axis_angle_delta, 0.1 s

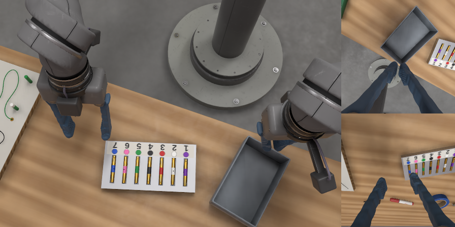R 711 -171 936, 26 8 -96, -31 95 0, 54. L 610 160 958, 0 0 -100, 41 -91 0, 4. Camera 817 35 1618, -27 -10 -96, -37 93 1

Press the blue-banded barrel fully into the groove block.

right position: -1.6 -1.6 0.3; rotation: 0.05 0.99 0.12 0.9; gripper: 6.4
left position: 0.0 0.0 0.0; gripper: 0.8
